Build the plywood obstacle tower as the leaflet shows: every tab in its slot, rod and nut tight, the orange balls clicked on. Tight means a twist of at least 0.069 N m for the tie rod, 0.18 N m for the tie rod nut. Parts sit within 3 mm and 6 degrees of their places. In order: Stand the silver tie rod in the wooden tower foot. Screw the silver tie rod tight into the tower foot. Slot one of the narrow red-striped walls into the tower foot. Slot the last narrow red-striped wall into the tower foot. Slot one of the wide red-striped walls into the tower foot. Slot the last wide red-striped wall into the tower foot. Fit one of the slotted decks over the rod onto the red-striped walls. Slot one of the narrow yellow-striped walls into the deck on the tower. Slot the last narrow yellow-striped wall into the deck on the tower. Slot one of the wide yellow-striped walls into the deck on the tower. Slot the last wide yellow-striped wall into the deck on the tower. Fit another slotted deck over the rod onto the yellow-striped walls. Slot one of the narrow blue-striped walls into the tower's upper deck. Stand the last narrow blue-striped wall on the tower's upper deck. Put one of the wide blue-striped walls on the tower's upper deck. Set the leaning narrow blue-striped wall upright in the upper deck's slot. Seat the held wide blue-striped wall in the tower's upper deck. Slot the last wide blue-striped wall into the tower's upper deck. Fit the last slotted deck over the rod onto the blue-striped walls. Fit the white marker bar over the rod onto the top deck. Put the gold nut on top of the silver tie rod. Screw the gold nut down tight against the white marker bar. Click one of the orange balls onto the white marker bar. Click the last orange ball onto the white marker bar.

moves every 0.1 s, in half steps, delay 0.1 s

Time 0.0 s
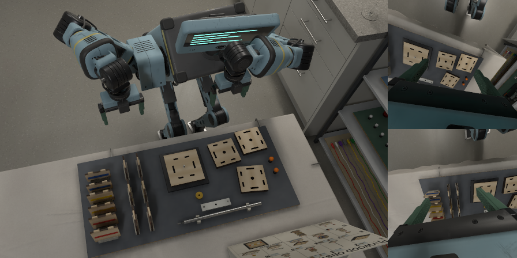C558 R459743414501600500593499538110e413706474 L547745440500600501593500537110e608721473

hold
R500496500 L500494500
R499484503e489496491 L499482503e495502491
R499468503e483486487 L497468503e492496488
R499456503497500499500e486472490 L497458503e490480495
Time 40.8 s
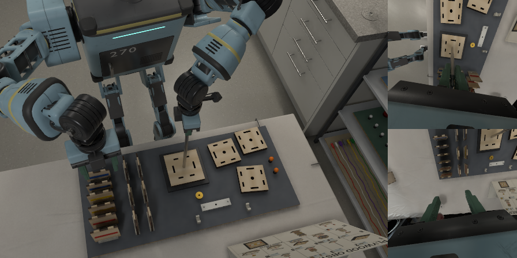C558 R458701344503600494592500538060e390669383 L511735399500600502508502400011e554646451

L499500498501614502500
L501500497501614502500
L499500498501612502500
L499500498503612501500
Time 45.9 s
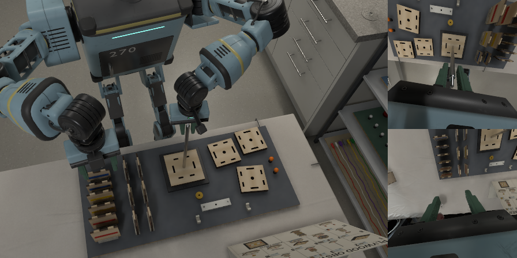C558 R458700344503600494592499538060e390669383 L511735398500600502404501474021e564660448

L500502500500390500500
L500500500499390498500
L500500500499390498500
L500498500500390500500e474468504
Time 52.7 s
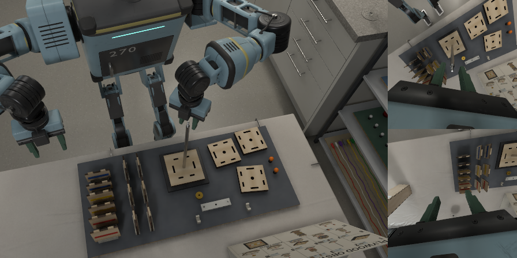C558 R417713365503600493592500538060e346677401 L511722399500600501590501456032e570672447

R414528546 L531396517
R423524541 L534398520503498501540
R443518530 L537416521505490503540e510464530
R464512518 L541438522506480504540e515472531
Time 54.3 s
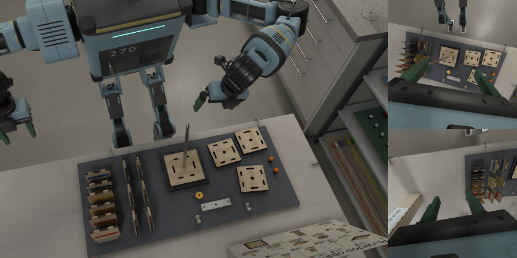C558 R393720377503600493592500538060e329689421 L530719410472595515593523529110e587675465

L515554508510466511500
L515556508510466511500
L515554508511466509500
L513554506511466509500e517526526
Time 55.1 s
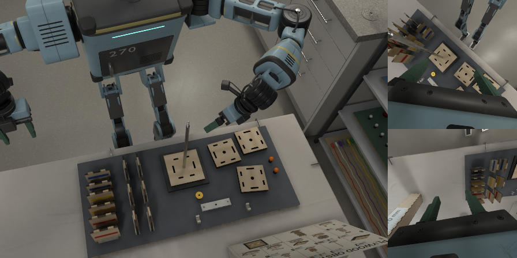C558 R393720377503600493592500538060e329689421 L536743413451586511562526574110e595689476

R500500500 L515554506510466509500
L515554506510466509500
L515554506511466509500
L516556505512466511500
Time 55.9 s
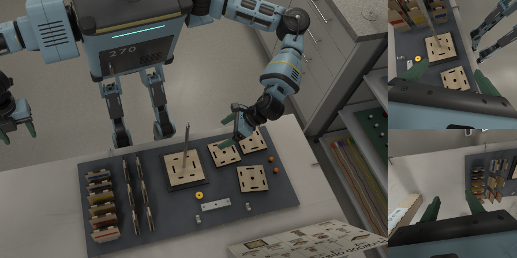C558 R393720377503600493592500538060e329689421 L543767415436577496513516598110e598700487

L516556505510466509500
L516554505510466509500
L516554505511466509500
L516552503511468509500
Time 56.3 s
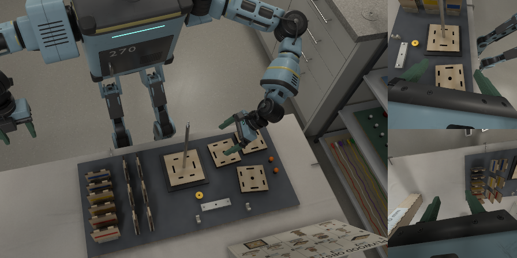C558 R393720377503600494592500538060e329689421 L546779416434573485486507599110e599706492

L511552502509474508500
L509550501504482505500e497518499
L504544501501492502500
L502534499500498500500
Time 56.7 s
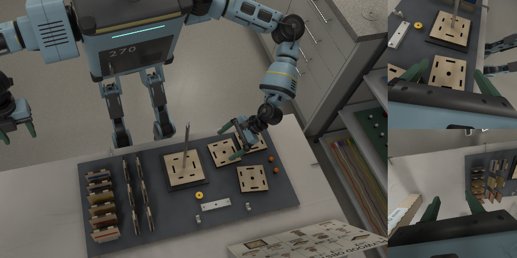C558 R393720377503600494592500538060e329689421 L549790417433571477467499594110e598711493

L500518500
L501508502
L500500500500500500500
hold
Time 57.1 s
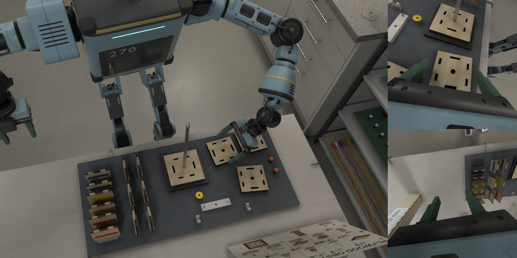C558 R393720377503600493592500538060e329689421 L549795417433571476466499594110e598714492

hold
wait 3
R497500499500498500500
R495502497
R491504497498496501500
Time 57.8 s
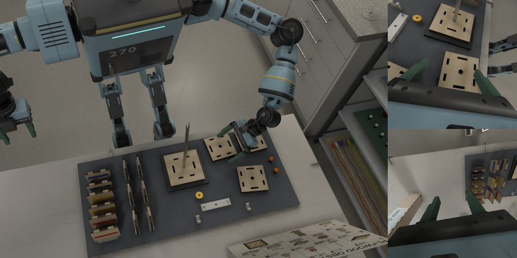C558 R393720377503600494592500539060e329690421 L549795417433571476466499594110e598714492

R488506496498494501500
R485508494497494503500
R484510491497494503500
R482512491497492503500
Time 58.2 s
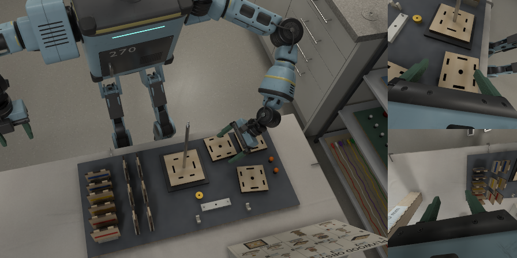C558 R390722376502600492591501542060e328691423 L549795417433571476466499594110e598714492

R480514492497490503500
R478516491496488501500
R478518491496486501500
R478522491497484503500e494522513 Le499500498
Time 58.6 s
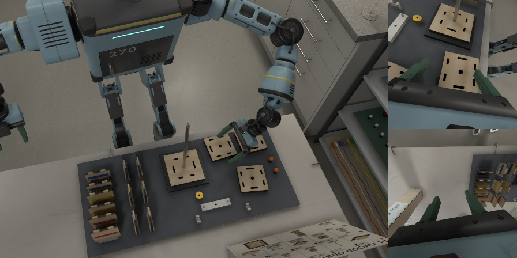C558 R386725374501599490587504549060e326693425 L549795417433571476466499594110e598714492

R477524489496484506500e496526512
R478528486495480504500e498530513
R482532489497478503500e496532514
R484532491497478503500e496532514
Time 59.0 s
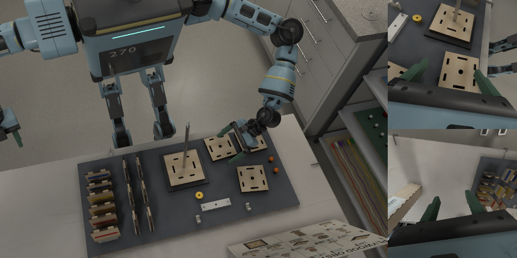C558 R381730372500599487580508559060e325698428 L549795417433571476466499594110e598714492

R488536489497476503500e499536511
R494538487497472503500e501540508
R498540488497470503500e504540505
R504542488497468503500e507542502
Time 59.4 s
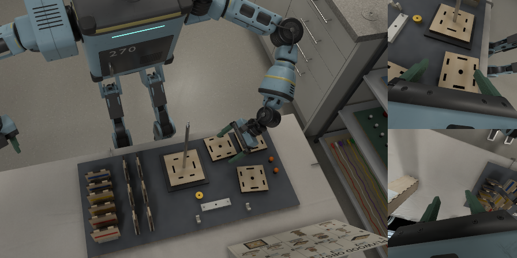C558 R378737369501599484568511573060e325705430 L549795417433571476466499594110e598713492

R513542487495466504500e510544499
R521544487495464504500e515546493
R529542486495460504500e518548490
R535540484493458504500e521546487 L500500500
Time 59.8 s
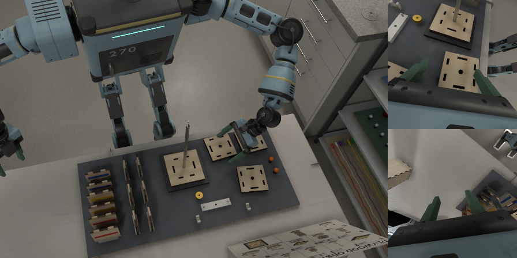C558 R380747366502598482546515587060e327715430 L549795417433571476466499594110e598713492

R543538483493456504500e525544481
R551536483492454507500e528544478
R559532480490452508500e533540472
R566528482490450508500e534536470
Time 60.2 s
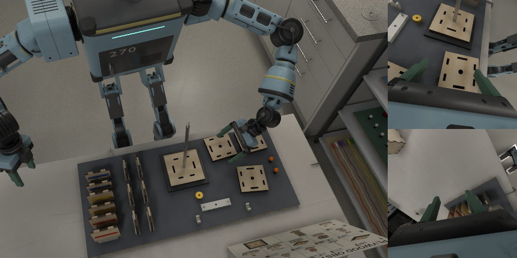C558 R389756363505597478515521597060e333724426 L549795417433571476466499594110e598713492

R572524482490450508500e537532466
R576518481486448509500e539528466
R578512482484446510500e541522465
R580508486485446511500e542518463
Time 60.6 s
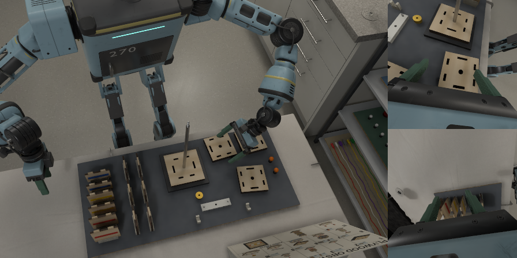C558 R404761359508596473476529593060e341732418 L549795417433571476466499594110e598713492

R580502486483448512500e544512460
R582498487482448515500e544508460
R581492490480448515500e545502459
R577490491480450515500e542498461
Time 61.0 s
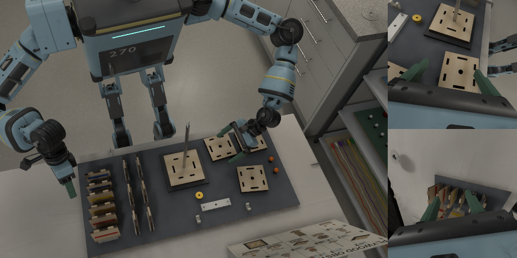C558 R421762356511593465439534571060e351735409 L549795417433571476466499594110e598713492

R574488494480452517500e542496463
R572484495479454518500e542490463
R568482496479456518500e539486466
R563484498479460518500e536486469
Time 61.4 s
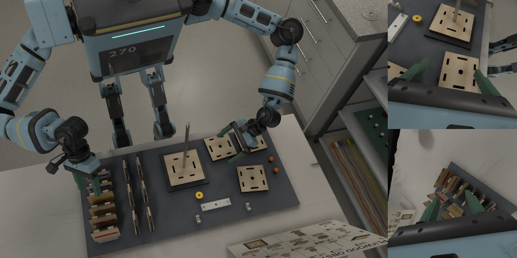C558 R437760354514589456414533538060e360733401 L549795417433571476466499594110e598713492

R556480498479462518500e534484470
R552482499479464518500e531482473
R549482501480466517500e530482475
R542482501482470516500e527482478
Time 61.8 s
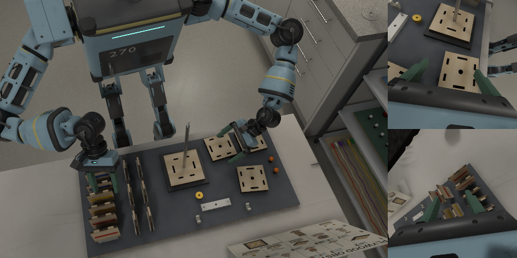C558 R450757353516583447403523506060e368730394 L549795417433571476466499594110e598714492

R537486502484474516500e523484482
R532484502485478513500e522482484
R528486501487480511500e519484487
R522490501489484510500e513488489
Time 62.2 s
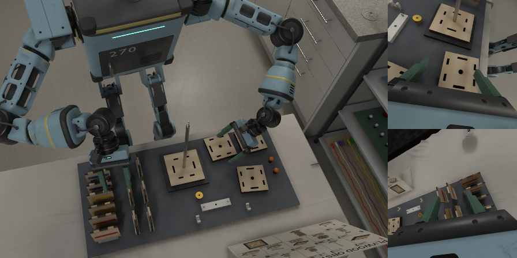C558 R458753353518578440402511484060e374726390 L549795417433571476466499594110e598713492

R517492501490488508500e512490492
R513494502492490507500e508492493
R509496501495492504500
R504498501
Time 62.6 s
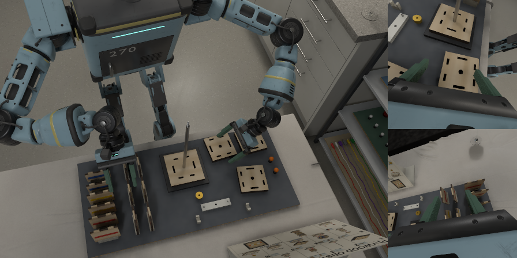C558 R462751353519575437404502473060e377724388 L549795417433571476466499594110e598713492

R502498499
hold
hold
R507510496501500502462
